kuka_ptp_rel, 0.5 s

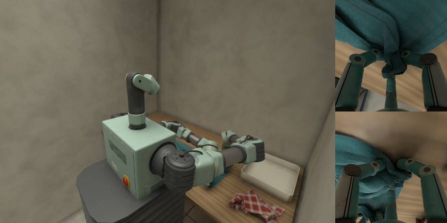R joints 87 18 -109 71 -111 83 -45, 582 -112 815, 1 0 -100, -27 -96 0, 25, tips 0 -20 146, 19 11 147, -17 9 145. L joints 72 -2 -92 92 -144 109 44, 394 -109 815, 0 0 -100, 96 -28 0, 16, tips 0 17 145, 12 -6 143, -15 -9 146. Torso joints 355. Base. Camera -254 -488 1531, 62 70 -36, 75 -66 2

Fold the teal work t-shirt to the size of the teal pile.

R: PTP_REL {A1 0.05, A2 0.18, A3 -0.01, A4 0.44, A5 -0.11, A6 -0.04, A7 0.30}
R: GRIP(0.0)
R: SET_thumb({thumb_x 0.0, thumb_y 17.9, thumb_z -7.2})
R: SET_index({index_x -19.1, index_y -11.8, index_z -10.2})
R: SET_middle({middle_x 21.4, middle_y -12.7, middle_z -10.7})
L: PTP_REL {A1 -0.01, A2 -0.03, A3 -0.02, A4 -0.13, A5 -0.01, A6 -0.06, A7 -0.06}
L: GRIP(0.0)
L: SET_thumb({thumb_x 0.0, thumb_y -17.9, thumb_z -8.4})
L: SET_index({index_x -20.2, index_y 12.1, index_z -13.0})
L: SET_middle({middle_x 20.2, middle_y 11.1, middle_z -12.7})
